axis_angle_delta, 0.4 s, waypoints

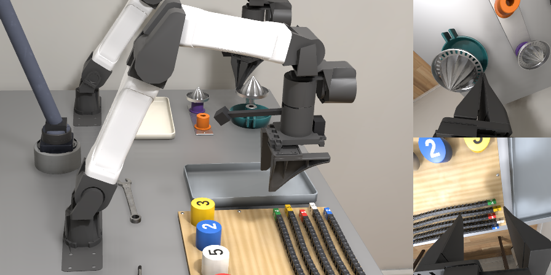R 397 -295 120, 3 2 -100, 3 100 2, 75. L 443 246 91, 0 -1 -100, -70 71 -1, 2. Camera 100 -1377 709, 15 89 -42, 99 -14 5

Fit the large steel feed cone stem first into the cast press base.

left position: 0.1 0.0 -0.3; rotation: -0.05 -0.80 0.60 0.1; gripper: 0.0
